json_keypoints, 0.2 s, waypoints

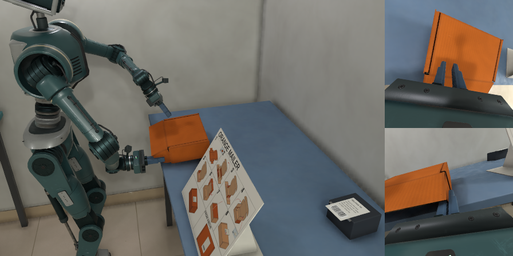R 424 -124 809, 100 -2 3, -2 -100 -2, 2. L 482 94 913, 53 -21 -82, -6 -98 21, 16. Base. Camera 356 -1434 1649, 14 87 -47, 99 -17 -2
{"right": {"points": [304.6, -121.9, 804.7, 424.7, -112.7, 808.9, 424.3, -134.8, 808.5]}, "left": {"points": [417.9, 119.6, 1011.7, 480.7, 76.9, 917.1, 482.7, 112.0, 909.4]}, "base": [0.0, 0.0, 0.000]}

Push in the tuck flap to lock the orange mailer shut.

{"right": {"points": [304.7, -122.0, 804.4, 424.8, -114.0, 807.9, 424.5, -134.4, 807.2]}, "left": {"points": [478.1, 81.3, 1020.8, 514.5, 31.4, 916.4, 515.2, 65.9, 906.3]}, "base": [-0.2, 0.0, 0.000]}
